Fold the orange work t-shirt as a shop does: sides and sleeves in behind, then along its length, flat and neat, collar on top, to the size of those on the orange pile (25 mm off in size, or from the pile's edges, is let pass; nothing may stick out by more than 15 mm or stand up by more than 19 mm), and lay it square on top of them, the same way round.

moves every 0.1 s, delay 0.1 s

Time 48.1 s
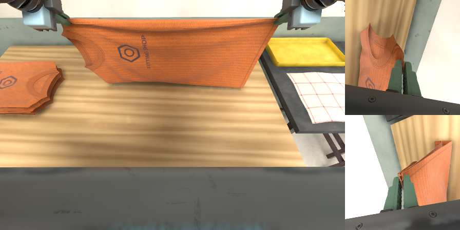C557 R579566377500573568500568427006e624543280 L418567376500573568499432573005e372543279 E500557

R501518474499500500500 L500517475499500500500
R501520472 L500520472
R500521470499500500500 L500522470499500500500
R500522470498500500500 L500523470498500500500
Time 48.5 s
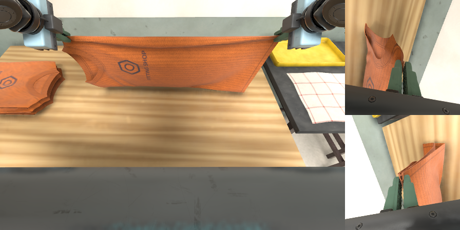C557 R579574366500574567500567426006e630546273 L419575365500574567500433574005e367546272 E500557

R500523470 L500523471
R500524471 L500524471
R500524471499500500500 L500524471499500500500
R500524471498500500500 L500524472498500500500
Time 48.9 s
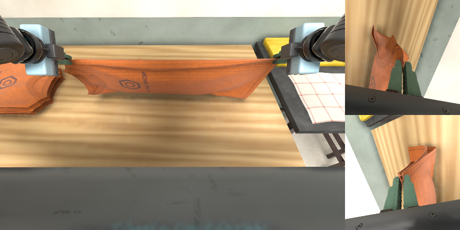C557 R579584353500575566500566425006e635549264 L419585352499575566500434575005e362549263 E500557

R501525472498500500500 L500525472498500500500
R501525473498500500500e507500483 L500526473498500500500e493501484
R500525473498500500500 L500526473
R500525473 L501526474499500500500
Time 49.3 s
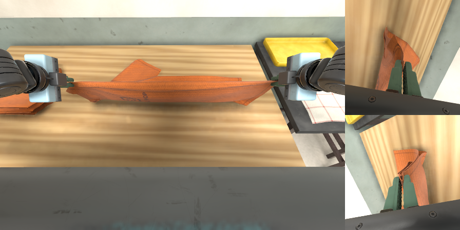C557 R579595341500576564500564424006e639551256 L419597340499577564500436577005e358551256 E500557

R500528473498500501500 L500527474498500500500
R500528475 L500527475
R500527475499500500500 L500528475499500500500
R501527476 L500528476499500500500
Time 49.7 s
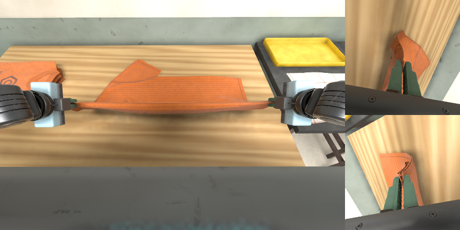C557 R579607329500578563500563422006e641553250 L419608328500578563500437578005e356553250 E500557

R501527478499500500500 L500527478499500500500
R500527479 L500526480499500500500
R500525481499500500500 L500525482499500500500
R500523482 L500523483
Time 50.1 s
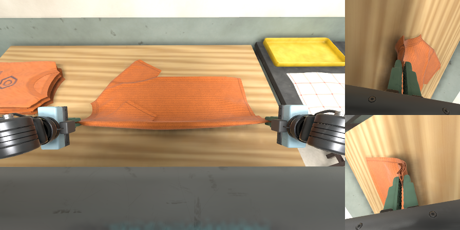C557 R580619320500578562500562422006e642555245 L419621319500578562500438578005e356555246 E500557

R500522484499500500500 L500522484499500500500
R500521486 L500521486
R500519488 L501519488
R499518489499500500500 L501518489
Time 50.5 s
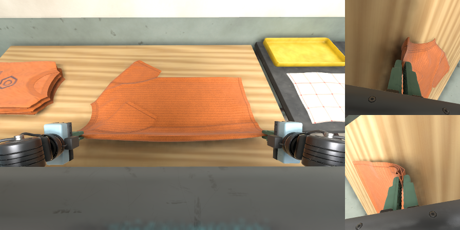C557 R580629313500579561500561421006e642557243 L419631312500579561500439579005e356558244 E500557

R499516490 L501516491
R500515491 L500514492499500500500
R500513493 L500513493
R500510494 L501511494
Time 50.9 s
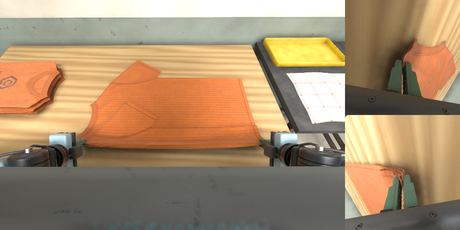C557 R579637308500579561500561421006e641560243 L419638307500579561500439579005e356561244 E500557

R500508495 L501509495
R500505497
hold
hold
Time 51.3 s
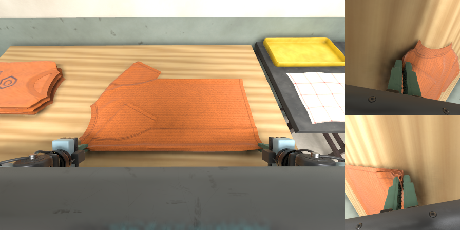C557 R579640306500579561500561421006e641562243 L420642305500580561500439580005e357563244 E500557

hold
R499499500499500500518 L500500499500500500519
hold
L500499499
R500499499
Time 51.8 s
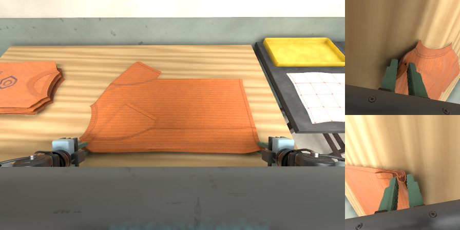C557 R579640306500580560500560420024e641562243 L420642305500580561500439580024e356563244 E500557

R501497496 L500497497499500500500
R501495492499500500500 L499495493498500500500
R502493490497500500500 L498493490498500500500
R503492490497500500500 L498492489497500500500
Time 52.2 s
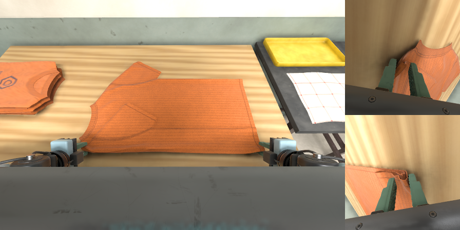C557 R579639304500580560500560420024e642560242 L419640303500580559500441580024e356562243 E500557

R503490491496500500500 L497490491496500500500
R504489494494500500500 L496489493494500500500
R505487497493500500500 L495488496492500500500
R507486498491500499500 L494486498491500500500
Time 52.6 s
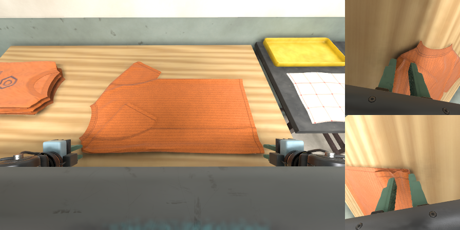C557 R581635301500584554500554416024e643556239 L418636300500584554500446584024e354557240 E500557

R507484499489500500500 L493484498489500500500
R507483499488500500500 L493484499488500500500
R505482501487500500500 L495482501488500500500
R503481503487500500506 L497481502487500500506
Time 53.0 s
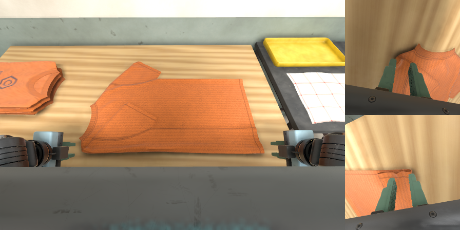C557 R584628300500592540500540408024e644552237 L415629299500592540500460592024e354553238 E500557

R501481507488500500500 L499481506487500500500
R499482511488500500505 L500482511488500500507
R500482516489500500500e495500524 L500482516489500500500e505498523
R500481520490500500505 L500481520490499500505
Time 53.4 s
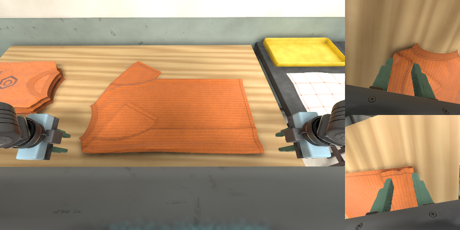C557 R584619303500597522500522403035e643551242 L414621302500597522500478597035e354552243 E500557

R500482524490500499500 L500481523490499500500
R499483526491500500500 L500483525491500500500
R500486525493500500500 L500486525493500500500
R500488522494500500500 L500488522494500500500
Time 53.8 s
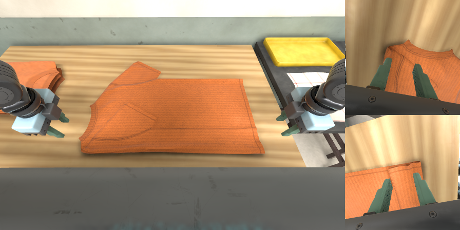C557 R584610312500600507501507400040e639551254 L414612311500600507499493600040e358550254 E500557

R500491517496500500500 L500491517496500500500
R500494513497500499500 L500494513497500500500
R500497507 L499497507
hold
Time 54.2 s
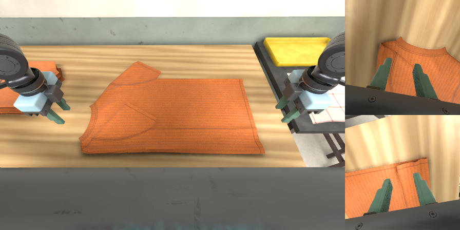C557 R584606320500600500501500400040e636551263 L414608319500600500499500600040e361551262 E500557

L500500500
hold
L500500500
B507497500
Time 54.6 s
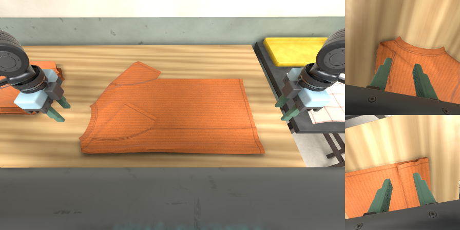C557 R584606321500600500501500400040e635551263 L414607320500600500499500600040e362551263 E500557

B519493500
B532488501
B543483501
B551480501
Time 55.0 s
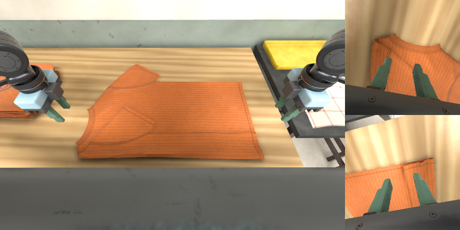C557 R584606321501600500501500400040e636551264 L415607320500600500499500600040e362551264 E500557

B555479500
B555479500
B552480501
B546483501
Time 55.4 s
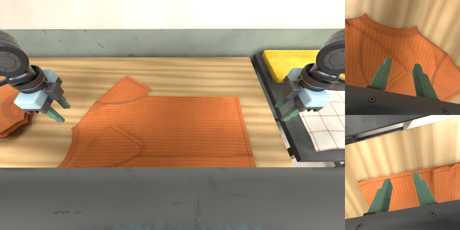C557 R584606320500600500501500400040e635551263 L414607319500600500499500600040e361551262 E500557

R500499499 B537486501
B525490500
B512495500
hold
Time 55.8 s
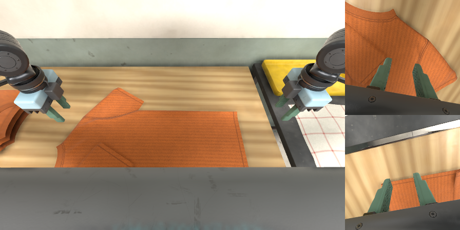C557 R584606320500600499501499400040e635551262 L414608319500600499499501600040e361550261 E500557

hold
hold
hold
hold
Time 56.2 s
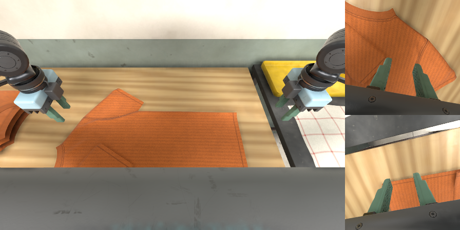C557 R584606321500600500501500400040e636551264 L414607320500600500499500600040e362551263 E500557

hold
hold
R496501503500500500494 L504500508500500500494
R492504508 L508501517
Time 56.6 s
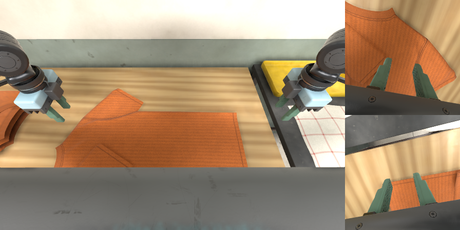C557 R584606321500600500501500400040e635551263 L414607319500600500499500600040e361551263 E500557

R487507513 L512502526
R484509515 L515504532
R482511517 L518507538
R481514518 L519511541
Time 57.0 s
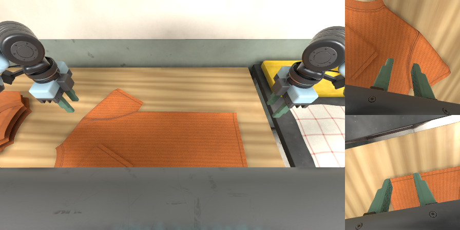C557 R579608325500600499501499400040e631553269 L419608330500600499499501600034e367552272 E500557

R481517518501500500500 L519514541
R482518516 L518516540e530505529
R484519513 L516517538
R485520512 L514518536
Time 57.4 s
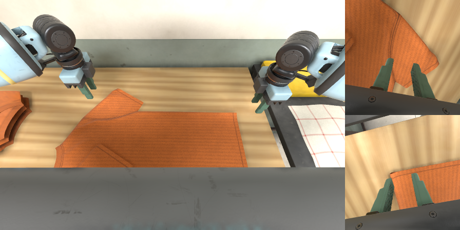C557 R570615333500600500501500400034e624557278 L428614347501600499499501600034e381556286 E500557

R487520510 L513520532
R490520508 L511521528
R492520507 L509522524
R493519505e492505506 L507523520501501501500
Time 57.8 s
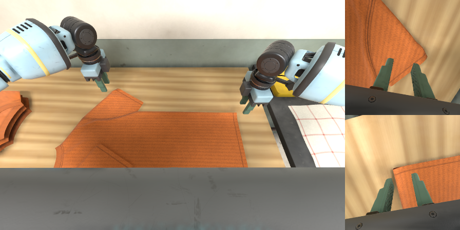C557 R565624338500600500500500400034e619562283 L434623362501600499499501600034e395559295 E500557

R495517504 L505522516
R495514503 L504519513501500500500
R496512501 L503516511
R498509502 L503512508
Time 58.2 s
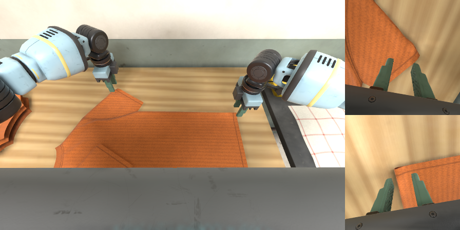C557 R562632339500600500501500400034e615565285 L436632369500600499500501600034e405564300 E500557

R499505501 L502507505
hold
hold
hold
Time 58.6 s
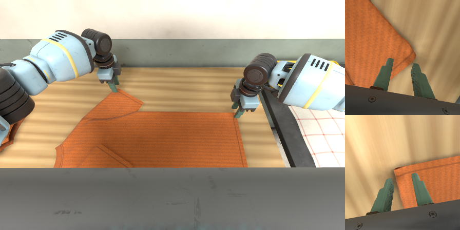C557 R561635340500600500500500400034e614566286 L437636371500600500500500600034e409565301 E500557

R500505497 L497505500
R500509494 L495510501
R500511494 L496512501
R500510497 L498510500
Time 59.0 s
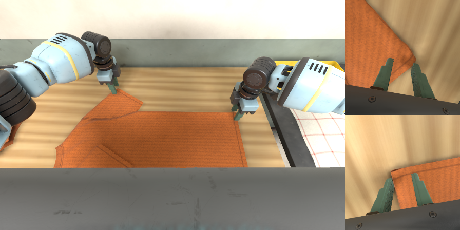C557 R561637338500600500500500400034e615567285 L436639371500600500500500600034e410566301 E500557

R500510499 L499510500
R500509500 L500509500
R500507500 L500507500
R500505500 L501505500
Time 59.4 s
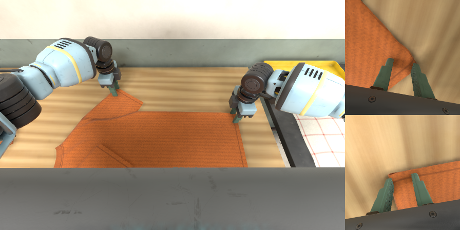C557 R561641338500600500500500400034e614569284 L435643371500600500500500600034e411568300 E500557

hold
R500501500
hold
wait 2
R500502500 L500502500
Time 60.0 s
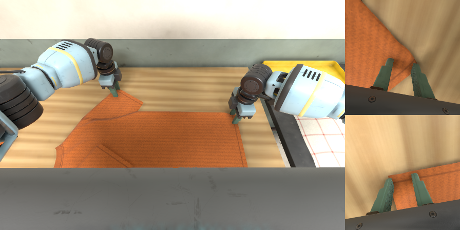C557 R561642338500600500500500400034e614569284 L436644371500600500500500600034e412569300 E500557

R500504500 L500503500
L500503500
hold
hold
R500504500 L500503500
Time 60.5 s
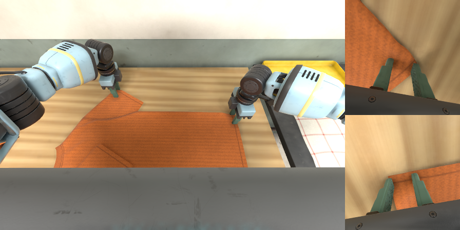C557 R561643338500600500500500400034e614570285 L436645372500600500500500600034e412569301 E500557

R500505500 L500504500
L500504500
R500505500
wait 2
R500504499500500500494 L500503499500500500494
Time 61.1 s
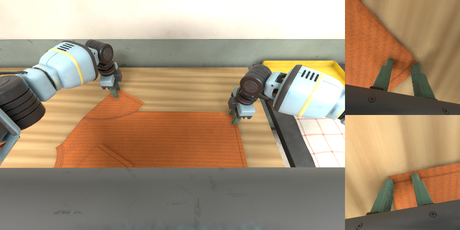C557 R561643338500600500500500400034e614570285 L436645372500600500500500600034e413570301 E500557

R500503498500500500490 L500502498500500500490
R501502497 L500502497
R501502497500500500494 L500502497500500500494
R500503496 L499502497
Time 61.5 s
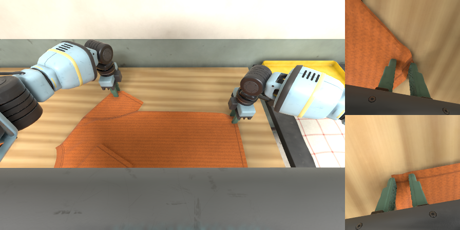C557 R561643337500600500500500400024e614570284 L436645371500600500500500600024e411570300 E500557

R500503497500500500495 L499503497500500500495
R500502496 L500503496
R501503496500500500493 L500503496499500500494e498497500
R501503496500500500493 L500503496499500500494e498497500
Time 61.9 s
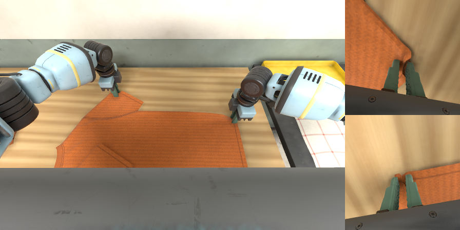C557 R561643336500600500500500400013e615570284 L436645370501600501500499600013e409570299 E500557

R500503497 L500503497500500501495
R500503497499500500495
L499502498
R501503498
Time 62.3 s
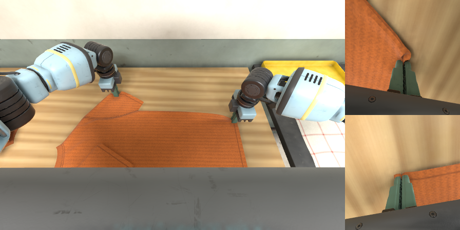C557 R561643335500600500500500400002e615570283 L436645369500600501500499600002e408569299 E500557

hold
hold
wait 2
R500500499500500500500 L499497499500500500500
R500497499501500500500 L499490498501500500500
